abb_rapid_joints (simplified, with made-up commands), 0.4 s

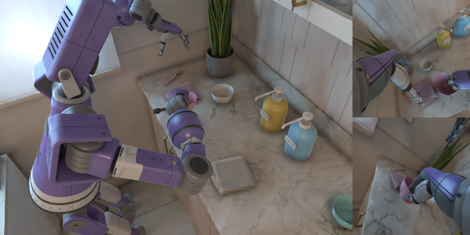R joints 82 28 -82 113 -138 42 -149, 431 119 122, 16 30 -94, 44 83 34, 0, tips 16 38 124, 21 55 125, 4 50 125, -12 52 121. L joints 131 64 -88 118 80 -83 55, 470 229 336, 0 0 -100, -100 0 0, 96, tips 15 12 123, 21 -106 124, 4 -106 125, -13 -107 122. Torso joints 491. Camera 132 -775 983, 21 68 -70, 92 -38 -9
T_ROB_R: MoveAbsJ [82.0,28.3,-82.2,112.9,-138.0,41.8,-149.4], v10, fine, tool0;
T_ROB_R: g_MoveTo 0.0;
T_ROB_R: Set_thumb [15.6,38.3,124.0];
T_ROB_R: Set_index [21.0,54.6,125.3];
T_ROB_R: Set_middle [4.4,50.0,124.7];
T_ROB_R: Set_ring [-12.3,52.1,121.5];
T_ROB_L: MoveAbsJ [130.8,63.9,-88.0,117.9,79.5,-83.5,54.5], v10, fine, tool0;
T_ROB_L: g_MoveTo 96.0;
T_ROB_L: Set_thumb [15.0,12.0,123.1];
T_ROB_L: Set_index [21.1,-105.7,124.2];
T_ROB_L: Set_middle [4.0,-106.2,125.3];
T_ROB_L: Set_ring [-12.5,-106.9,121.5];
Set_torso [491.0];

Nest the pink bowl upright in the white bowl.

T_ROB_R: MoveAbsJ [84.1,20.4,-80.3,97.2,-138.1,41.1,-148.7], v200, fine, tool0;
T_ROB_R: Set_thumb [15.7,54.2,118.1];
T_ROB_R: Set_index [20.4,45.8,122.0];
T_ROB_R: Set_middle [3.9,46.4,122.7];
T_ROB_R: Set_ring [-12.6,50.5,120.8];
